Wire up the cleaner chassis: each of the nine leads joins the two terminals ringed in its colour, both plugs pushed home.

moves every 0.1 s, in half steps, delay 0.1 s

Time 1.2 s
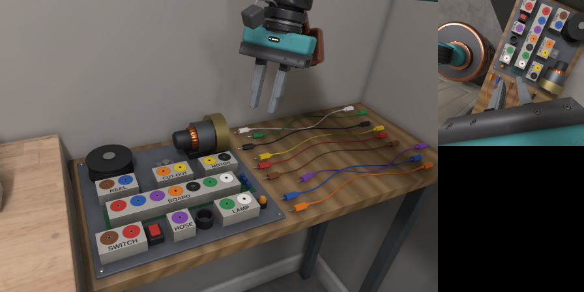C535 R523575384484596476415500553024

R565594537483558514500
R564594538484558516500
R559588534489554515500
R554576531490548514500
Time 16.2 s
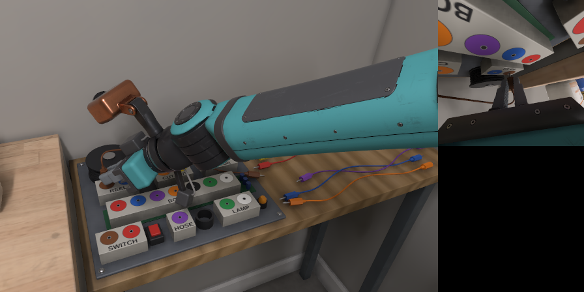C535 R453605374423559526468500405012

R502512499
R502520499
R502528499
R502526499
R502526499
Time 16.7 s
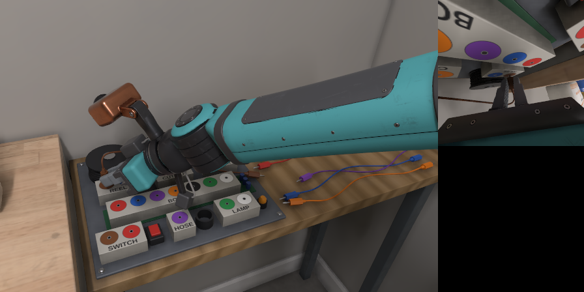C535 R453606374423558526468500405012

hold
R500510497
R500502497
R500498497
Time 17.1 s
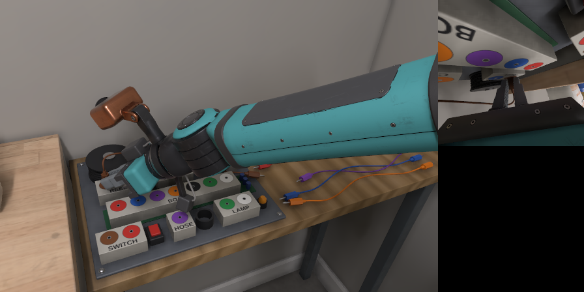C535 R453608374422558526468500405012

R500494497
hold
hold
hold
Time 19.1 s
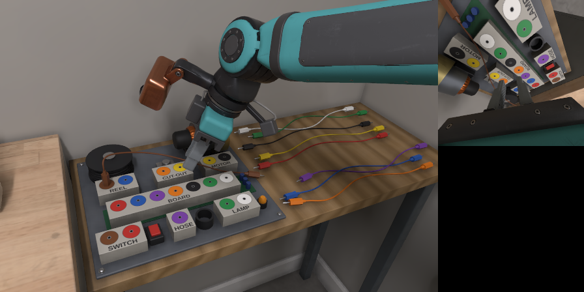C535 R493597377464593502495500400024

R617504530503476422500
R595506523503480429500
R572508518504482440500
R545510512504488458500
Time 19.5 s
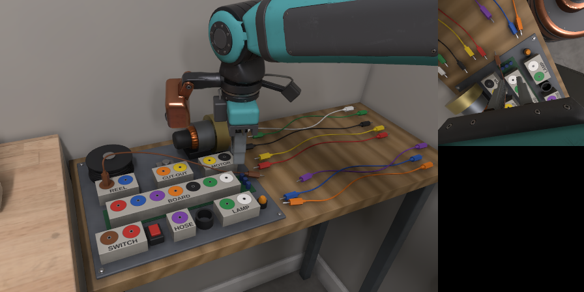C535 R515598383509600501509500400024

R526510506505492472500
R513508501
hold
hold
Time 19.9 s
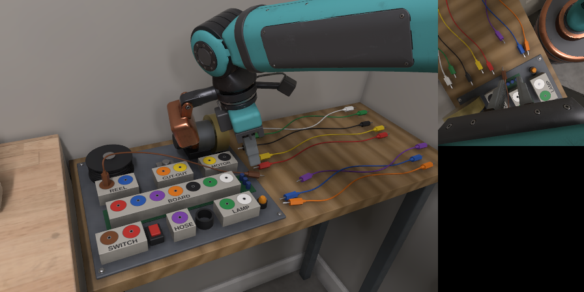C535 R521600385529595505515500401024

R502498499
hold
hold
R502498499500498500506
R502504503499492498500
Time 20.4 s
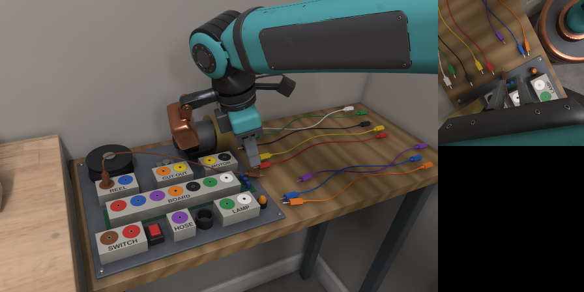C535 R521600385530595505515500401024

R501514509499482498500
R502524513499472498500
R502530516502464499500
R503536518502460499500
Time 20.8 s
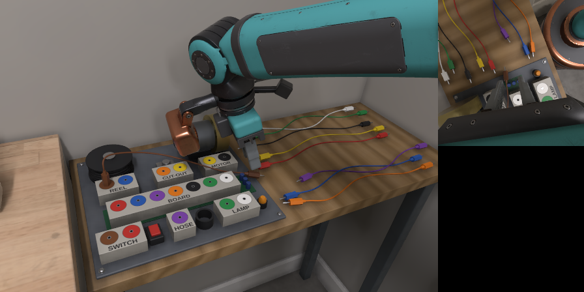C535 R521603387530595507526499404030

R504540519502460499500
R508544519500470500500
R512546514500482500500
R511538509
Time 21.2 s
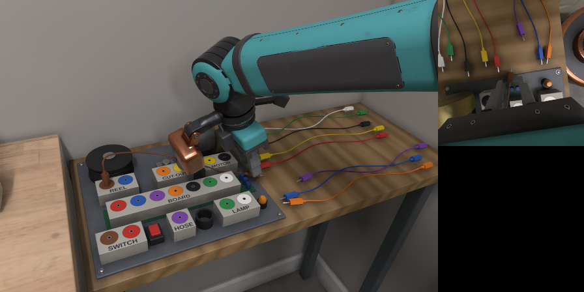C535 R522611390529595514546499411030

R510526503
R504512499
hold
hold
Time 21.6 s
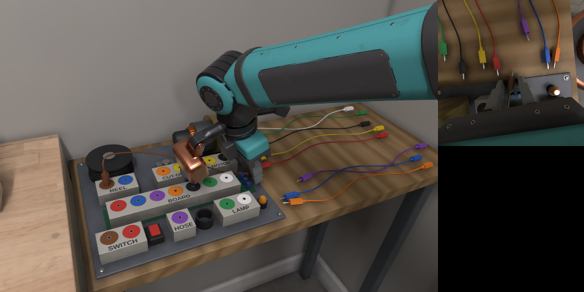C535 R523616391528595515548499412030

R502498499500500500470
hold
hold
hold
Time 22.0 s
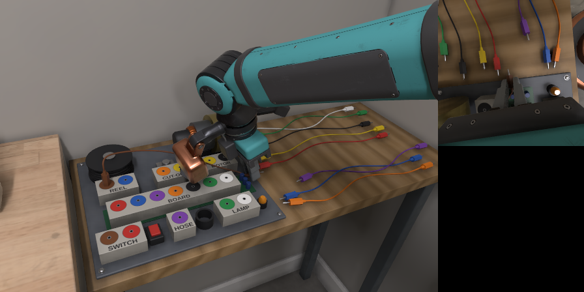C535 R523616391528595515548499412011

hold
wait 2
R499480496
R497454492498504504500
R484418482494512512500
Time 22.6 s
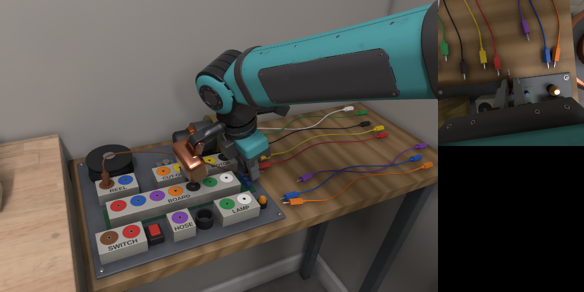C535 R523615391529595515548499412011

R470394468489520523500
R443400447485530538500
R421422426481534553500
R401454409479536564500
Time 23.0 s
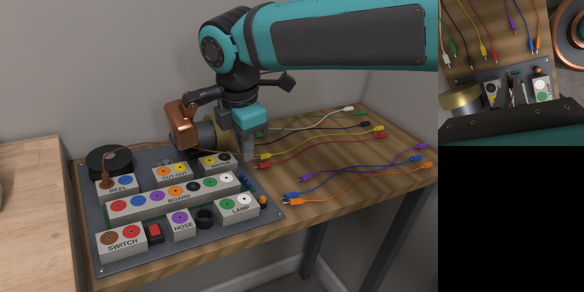C535 R516599385515599506536500407011

R393474402481536570500
R391488401483534573500
R393492404487532575500
R399490410491530577500
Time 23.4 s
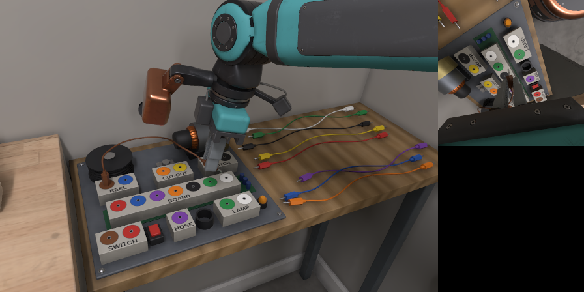C535 R497594368475597496515500401011

R405488415494528578500
R413490422497526576500
R417492429501524573500
R419506437502520562500
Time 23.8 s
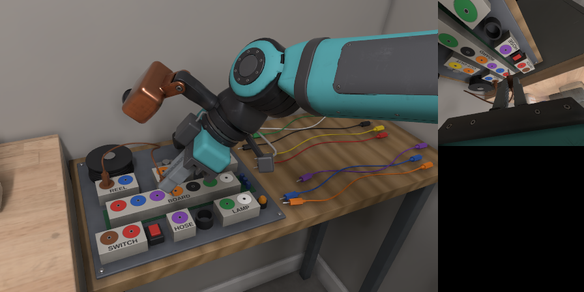C535 R480592354434576501499500400011

R419520447503516552500
R428534461503510535500
R441540473502506523500
R457538481
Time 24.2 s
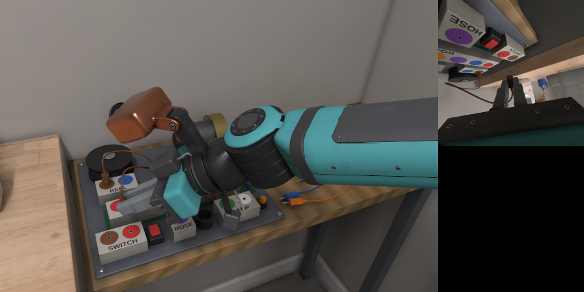C535 R465597345415552509490500401011

R468534486500500507500
R480526492
R491518494501500502500
R498510497
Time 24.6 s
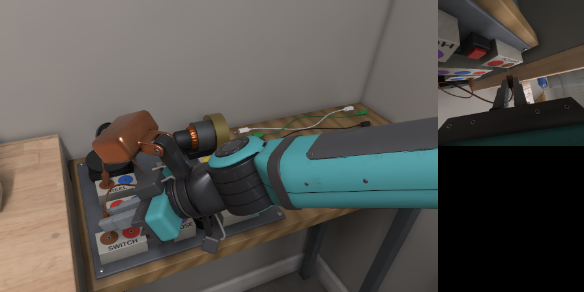C535 R460602343414550509490500401011

hold
hold
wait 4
R504498499
hold
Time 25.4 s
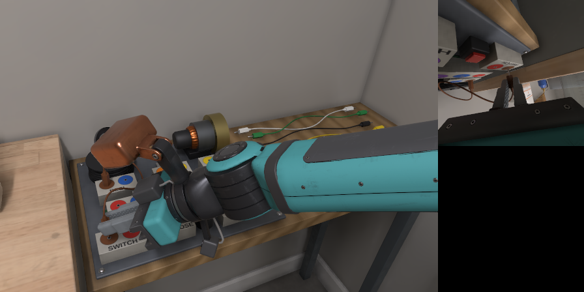C535 R460603343414550509489500401011

hold
hold
R500496497501500504500
R498496497500500507500
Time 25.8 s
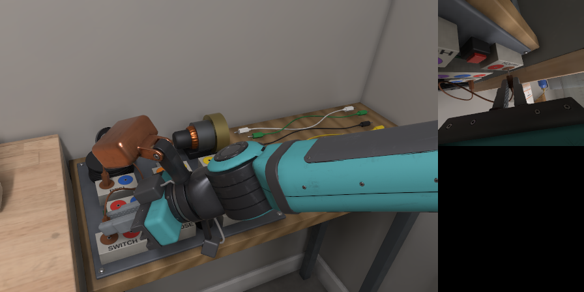C535 R460603343414550509489500401011

hold
hold
R502500499
R502504499
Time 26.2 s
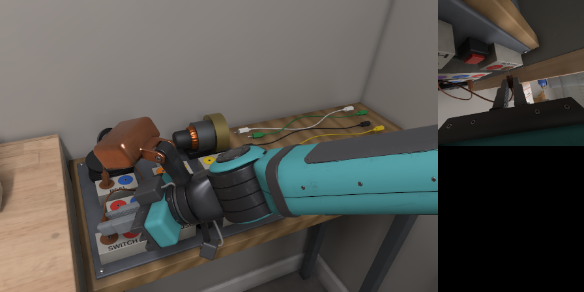C535 R460603343412547509489500401011

R502508499
R502510499
hold
hold
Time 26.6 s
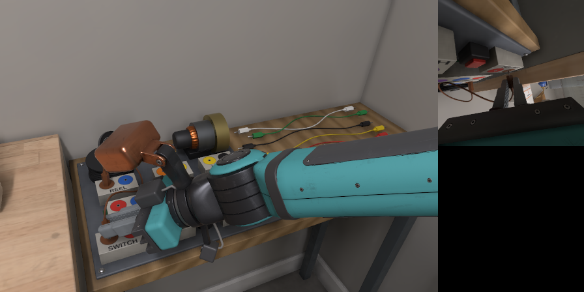C535 R460604343412547509489500401011

hold
R502510499
R502518499
R502526499
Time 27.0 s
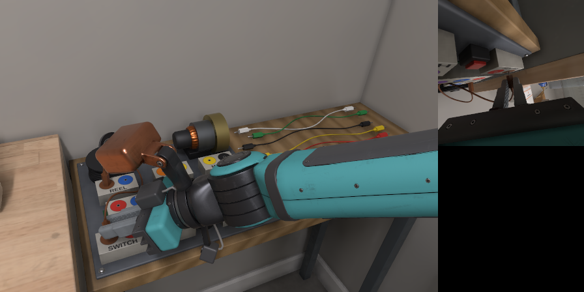C535 R460606343412547509489500401011

R502526499
R500524497
hold
R500510497
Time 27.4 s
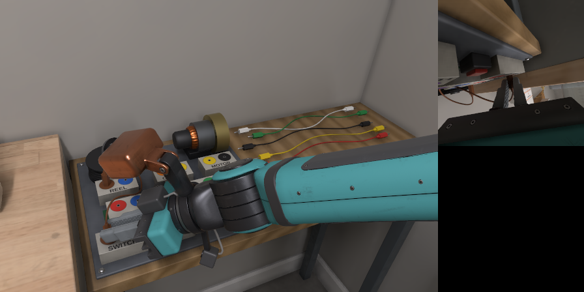C535 R460607343411545509489500401011

R500504497
R500498497
R500496497
R500494497
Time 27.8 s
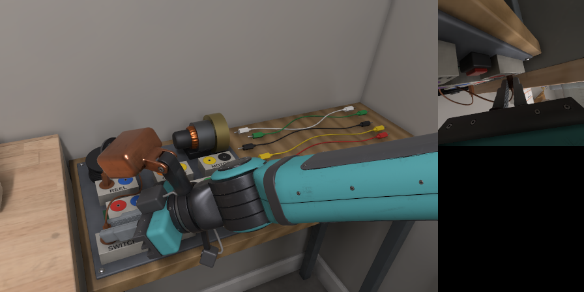C535 R460607343412547509489500401011

hold
hold
R502494499501500502513
hold
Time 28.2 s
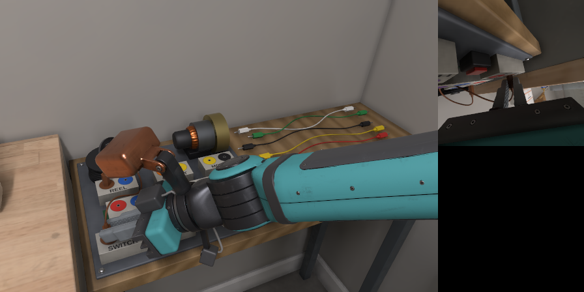C535 R460607343413548509489500401011

hold
hold
R506496498
R519486496499500498500
R537472493499500496500
